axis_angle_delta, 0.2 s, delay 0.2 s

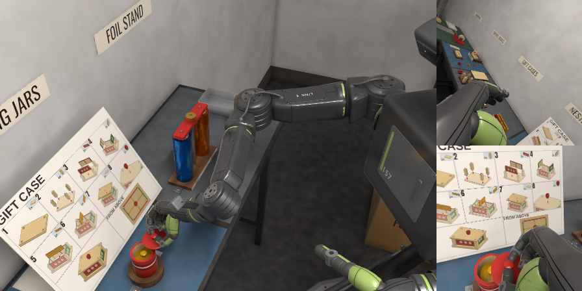R 643 -88 107, 52 22 -82, 39 -92 0, 3, tips 18 33 106, 18 59 108, 7 44 68, -10 41 61, -21 40 54. L 453 271 434, 60 -75 -27, -79 -61 -4, 96, tips 15 12 123, 21 -106 124, 4 -106 125, -13 -107 122, -28 -104 102. Base. Camera 625 552 942, -16 -74 -66, -98 22 0

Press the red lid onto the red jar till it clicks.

right position: 2.5 1.0 -0.6; gripper: 0.0; thumb: 0.0 0.1 -0.1; index: 0.0 -0.4 -0.2; middle: 0.0 0.0 0.1; ring: 0.0 0.0 0.0; little: 0.0 0.0 0.0
left position: 0.0 0.0 0.0
base: 0.0 0.0 0.0
